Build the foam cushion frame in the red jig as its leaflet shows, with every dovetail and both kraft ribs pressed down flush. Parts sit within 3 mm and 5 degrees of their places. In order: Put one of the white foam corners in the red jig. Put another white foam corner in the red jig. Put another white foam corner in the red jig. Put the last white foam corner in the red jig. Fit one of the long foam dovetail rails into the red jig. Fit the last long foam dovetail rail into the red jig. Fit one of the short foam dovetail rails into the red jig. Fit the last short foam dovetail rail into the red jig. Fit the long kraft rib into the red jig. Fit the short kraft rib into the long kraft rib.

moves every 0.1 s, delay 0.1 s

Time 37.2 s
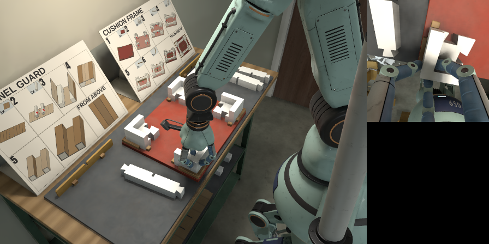C545 R504682386497600500574502567023t500481647i518510646m484510646e552546387

R500500500t500497500i503502500m497502500
R500493500t500495500i504502500m496503500
R499484500t500482500i515509500m485508500
R494477498500498499500t500479500i518510500m482510500
R485477496500495499500i514508500m485508500
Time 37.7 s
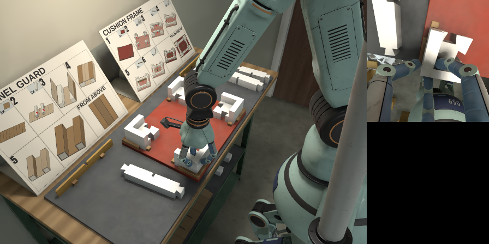C545 R503677386497600500574502567043t500470647i526515647m475515646e557544387

R469486493500489499500m492504500
R454496490500483499500t500498500
R446502488500480499500
R446506488500480499500
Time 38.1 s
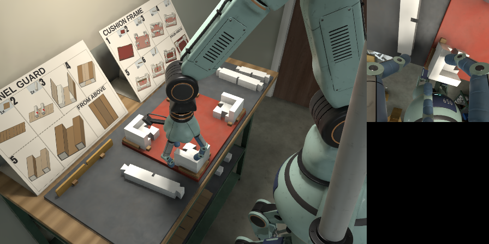C545 R488672383499600500560501580068t500458647i536521647m464521646e547548386

R460517491500485500500
R476527495500491500500
R489528498
R497522499500499501500
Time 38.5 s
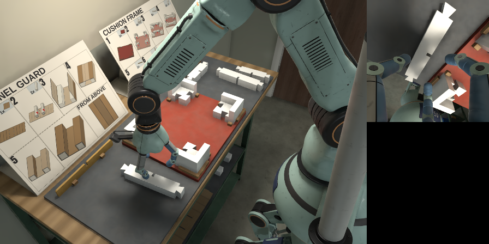C545 R473680379500600500543499590068t500458647i536521646m464521646e533557384

R500512500
hold
hold
hold
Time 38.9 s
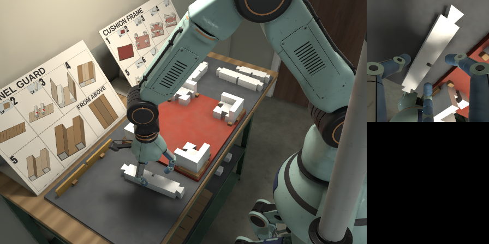C545 R473685379500600500543500590068t500458647i536521646m464521646e531558384

R501507500t500505500i496498500m504497500
R501514500
R500516500t500505500i496498500
R500514500t500505500i496498500m504498500
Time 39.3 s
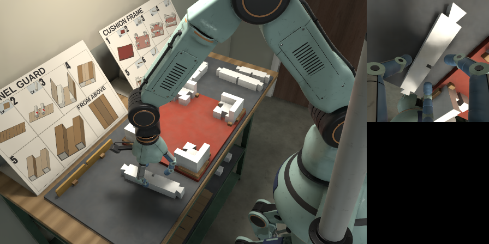C545 R473689379499600500543500590061t500462647i534519647m467519646e528561384

R500509500t500505500i496498500m504498500
R500505500t500505500i496498500m504498500
R500502500t500505500i496498500m504498500
R500501500t500501500i496497500m504498500
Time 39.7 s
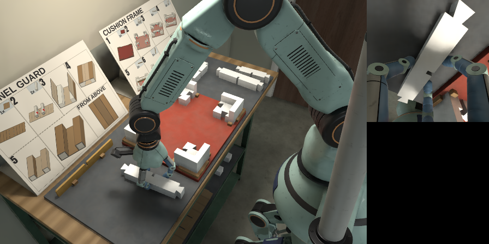C545 R473692379499600500543500590051t500467647i530517647m471517646e527562384

Ri496497500m499500500
Ri496497500
Ri495497500
Rt500502499i499499499m501499499
R500499500t500506499i495496498m506496499
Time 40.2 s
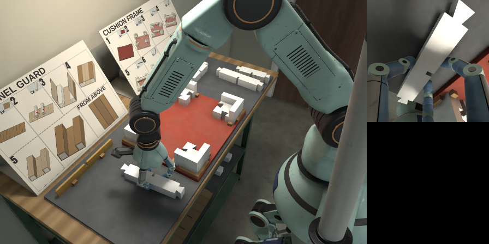C545 R473692379499600500543500590049t500467647i526516647m471517646e527562384

R500491500i496496498
R501480500
R503466503500497500500t500505498m501498499
R507455508500492500500
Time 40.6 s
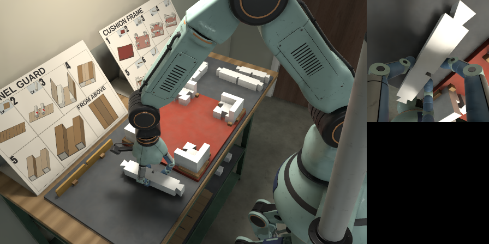C545 R473684380499600500541500591045t500467647i524516646m475516646e532557385

R518455520500482500500i498496499
R531462532500470500500
R540476542500461499500
R545490548500456499500i499495499m500497500
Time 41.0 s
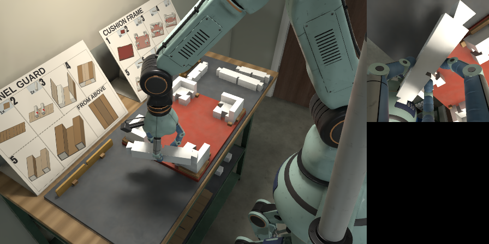C545 R486668393499600500501500600045t500468646i524515646m475516645e550547389

R547498549500454499500
R548500550501453500500
R546501548501455500500
R543503544501458499500
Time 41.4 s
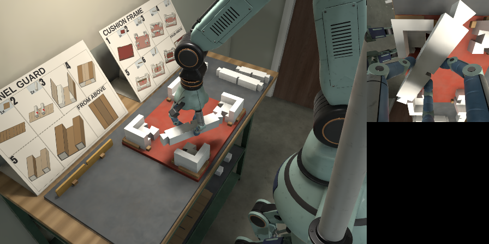C545 R506667413498600499437499577045t500467646i524515646m475516646e563542392

R532514533501469499500
R521526522501480499500i500497500m499496500
R510528511501490499500
R503524503
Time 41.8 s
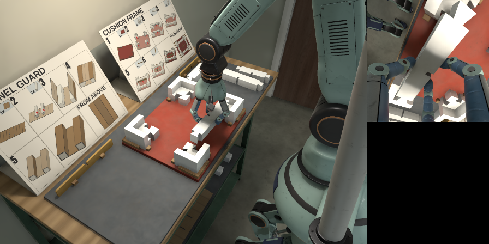C545 R516676424499600499415500552045t500467646i524515646m474515646e561544396

R500513500
R500504500
hold
hold
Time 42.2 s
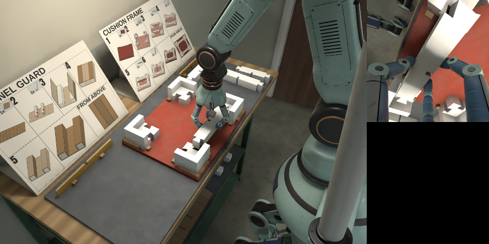C545 R516679424499600500415499552045t500467647i524515646m475515646e558545398

R500502500501499499500
R500505500
R500505500
R500504500
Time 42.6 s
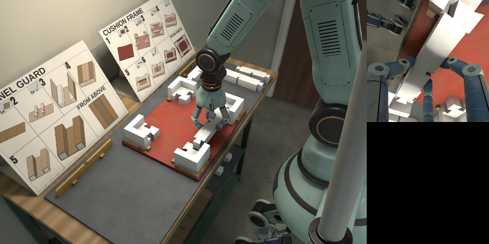C545 R516681424500600501414500551045t500467647i524515646m475515646e557546398

R500504500
R500505500
hold
hold
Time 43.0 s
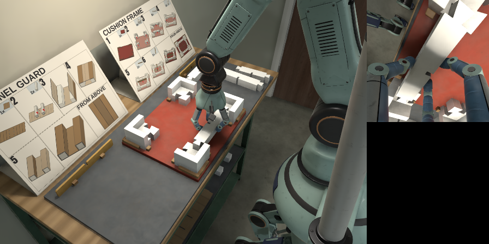C545 R516682424500600501414500551045t500467647i524515646m475515646e556547399

hold
R500505500
R500510500
R500512500
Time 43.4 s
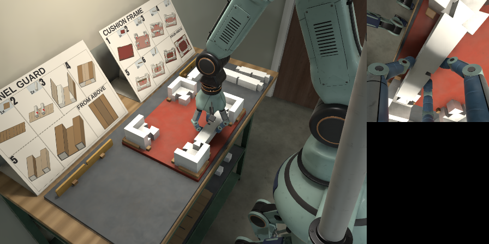C545 R516684424500600501414500551045t500467647i524515646m475515646e554547400

R501512500
R500510500
R500507500
hold
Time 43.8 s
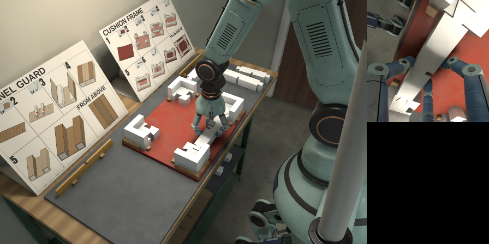C545 R516689424500600501414500551045t500467647i524515646m475515646e551550402

hold
R500501500t500504499m499498500
R500502500t500501500i500499500m500499500
Rt500499500i501501500m499501500
R500500500t500497500i503502500m497502500
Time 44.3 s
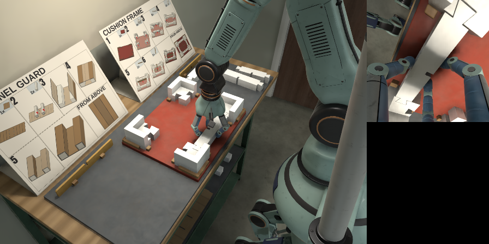C545 R516689424500600501414500551046t500466647i524516646m475515646e550550402

R500492500t500495500i505502500m495503500
R501482501t500489500i513506500m489506500
R503470506500503500500t500494500i510505500m491504500
R506462513500508500500
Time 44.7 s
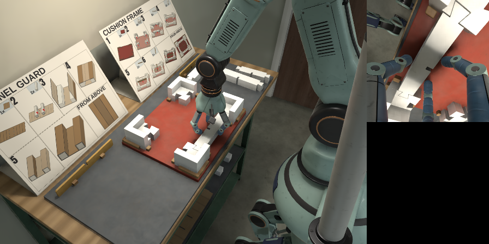C545 R517681425500600501415500553066t500457647i534520647m466520646e557546399

R512469528499517500500
R518481543499525500500i501500500
R523492553500530500500m499501501
R526498558501533499500
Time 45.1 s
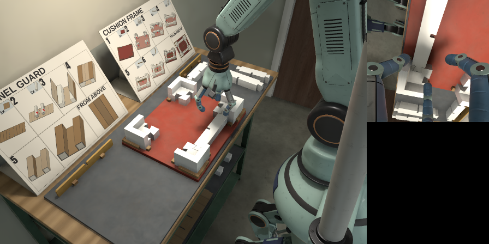C545 R525672441499600500438500578069t500457647i536521646m463521646e564544400

R527501560501535499500
R527501560501535500500
R527501560501535500500
R527501560500535499500
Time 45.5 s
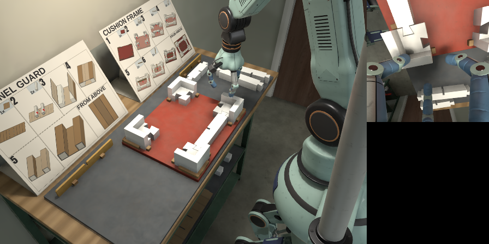C545 R537672467499600500485500599070t500457647i537521646m463522647e563548412

R527501560501534499500
R526502560501534499500
R525503557501533499500
R523505550501530499500
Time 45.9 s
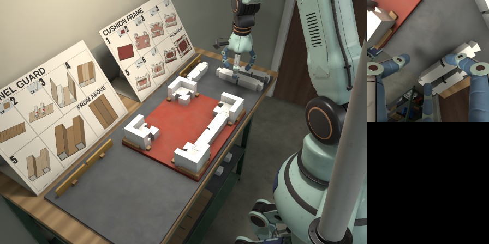C545 R548672492499600499535501594070t500457647i537521646m463522647e565555427

R517516537501522500500
R510527523501513500500
R504528511501506499500
R501522503
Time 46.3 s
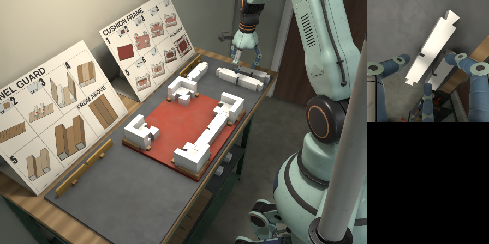C545 R554681504500600500556500583070t500457647i537521646m463522647e565563438

R500513499
hold
hold
hold
R500507500t500505500i496498500m505497500
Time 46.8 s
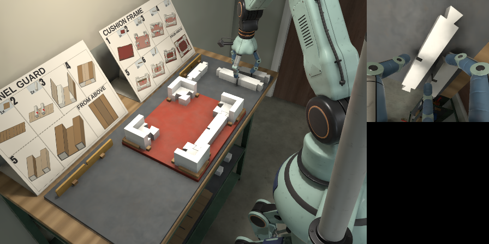C545 R554684503500600500556500583070t500457647i537521646m463522647e565564439

R501513500
R501516500t500505500i496498500
R500514500t500505500i496497500m505497500
R500510500t500505500i496497500m505497500
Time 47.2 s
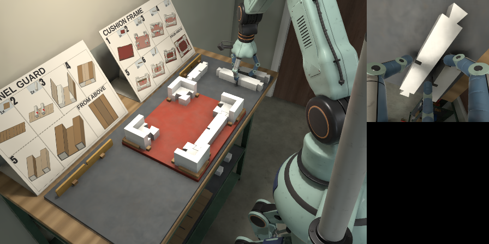C545 R554689503500600500556500583060t500462647i533519647m467519647e564567442

R500505500t500505500i496497500m505497500
Rt500505500i496498500m505497500
Rt500505500i496498500m505497500
Rt500500499i496498500m501499500
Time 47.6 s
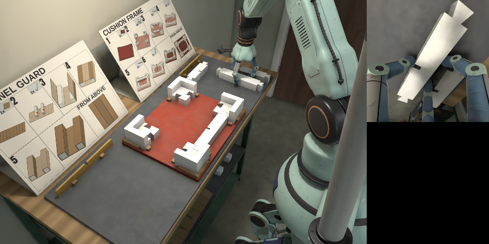C545 R554691503500600500556500583049t500468647i528517647m473516647e564568443

Rt500500499i496497500
Ri495497500
Ri499499500m502498499
R500499500t500505499i496497498m507496497
R500492500i497497498
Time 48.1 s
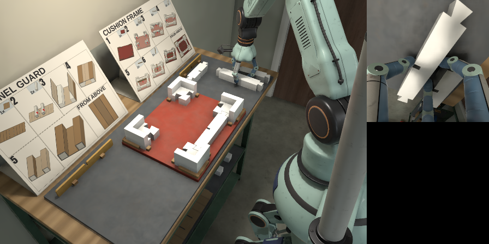C545 R554691503500600500556500583047t500466647i525515647m473516647e564568443

R498481499500499500500m505496499
R490467493500494500500m501497500
R479458485500488500500i499497499m499497500
R465459474500479499500
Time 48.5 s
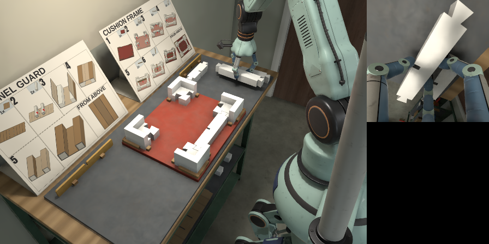C545 R551681502500600501550499586043t500467647i523515646m477515646e564561435

R454466466500472499500
R448480463500469500500
R447493462499468500500i500496500m500497500
R447499462499468500500
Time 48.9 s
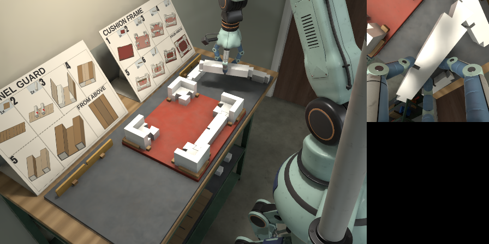C545 R531669487501600502511498599043t500467647i523515646m477514646e558554422

R446501461499468500500
R447501461499468501500
R446501461499467501500
R447500462499468501500
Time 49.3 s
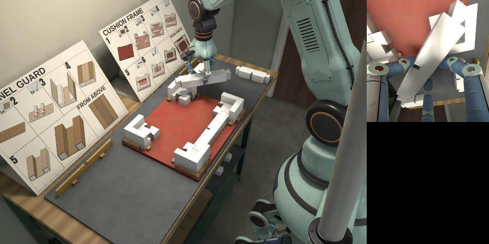C545 R507668470500600502462499593043t500466647i524514646m477514646e550555415

R447500462499469500500
R450501463499470500500
R454502466499471501500
R466510476499479501500
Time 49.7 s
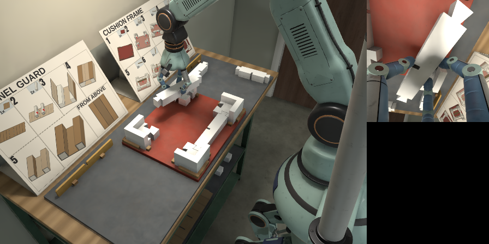C545 R484669454501600501425500566043t500466647i524514646m477514646e541558411

R479518486499488501500
R490522494499494501500
R497520498500498501500
R501512500
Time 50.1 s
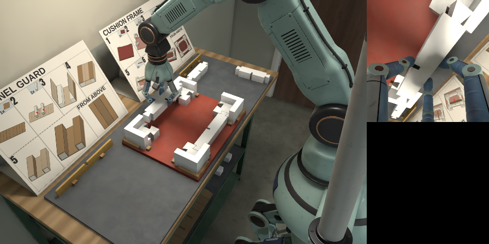C545 R476676449500600500414500551043t500466647i524514646m477514646e535563412

R501504500
hold
R500500500
hold
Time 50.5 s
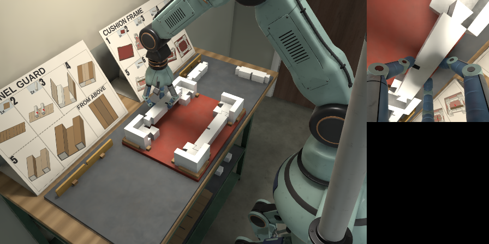C545 R476678449500600501414499552043t500466647i524514646m477514646e535563412

R499503501500500499500
R498505501
R498505501500499499500
R499504500
R500504500
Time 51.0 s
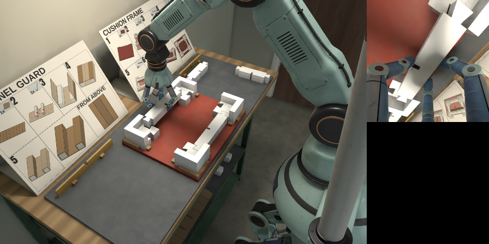C545 R476680449501600501414501551043t500466647i524514646m477514646e533565413

R501504500
R501503500
hold
hold
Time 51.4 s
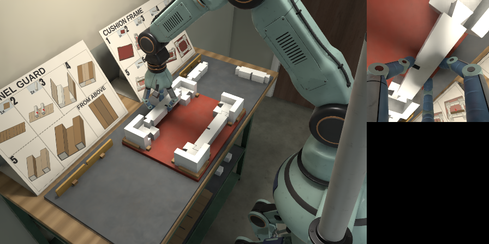C545 R476681449501600501414501551043t500466647i524514646m477514646e533565413

hold
R500505500
R500510500
R499512500
R500511500
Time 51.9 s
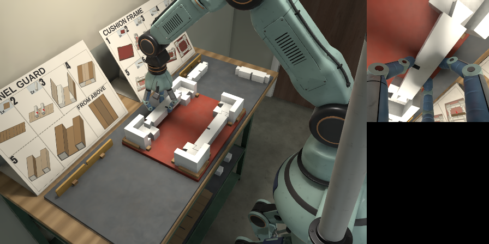C545 R476684449501600501414501551043t500466647i524514646m477514646e531567414

R500510500
R500507500
R500503500
hold
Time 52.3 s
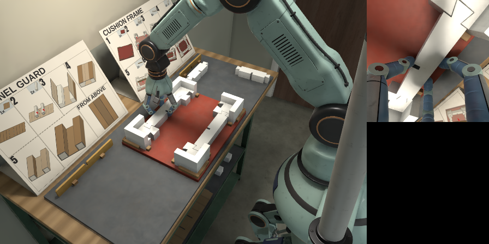C545 R476688449501600501414501551043t500467647i524514646m477514646e530568414

hold
R500501500t500503500i500498500m500498500
R500502500t500499500i499500500m500499500
Rt500498500i502501500m498501500
R500500500t500496500i504502500m496502500
R500492500t500490500i513506500m487507500
R501481501m488506500
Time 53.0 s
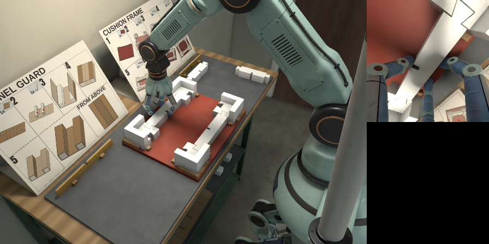C545 R476688449501600500414501551049t500463647i526516646m475516646e531568414

R507469505500496500500t500496499i508504500
R516464510500492500500
R530473520500485500500t500502500
R543486529500478500500
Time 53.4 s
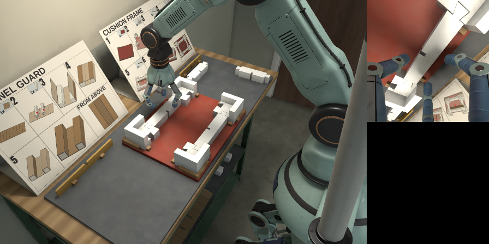C545 R481674452501600501410500543068t500457646i536521646m464521646e539560413

R550495534500474500500
R554498536500472499500
R556499537500471499500
R556500537500471500500
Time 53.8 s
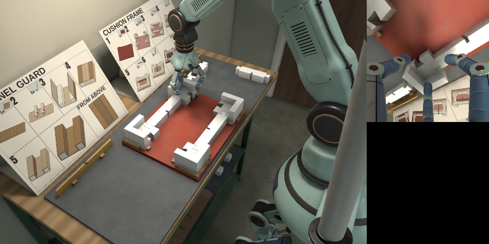C545 R503672467500600501400500505068t500458647i536521646m464521646e550556417

R555501537500471500500
R556501537501471499500
R556501537501471499500
R555500537501471500500
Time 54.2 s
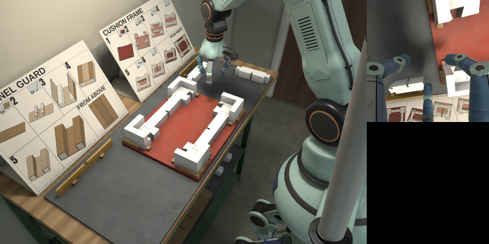C545 R528672482500600501408500462067t500458647i536521646m464521646e559555423

R556500538501471500500
R556501537501472499500
R554502536500472499500
R549504533500474499500
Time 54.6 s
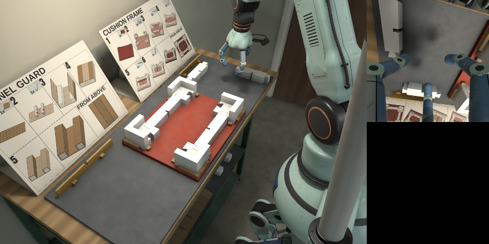C545 R552672498499600501432500427067t500458647i536521646m464521646e567558432

R536515524501481499500
R522526515501489499500
R510527507501495499500
R503522502
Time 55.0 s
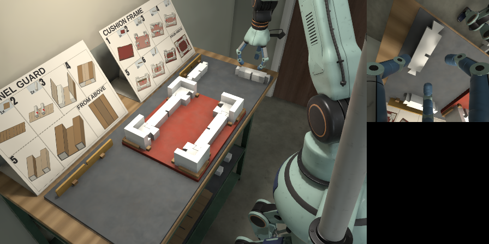C545 R566680507499600501452500412068t500458647i536521646m464521646e571564440

R500513500
R499505499500500500500
R499500500
hold
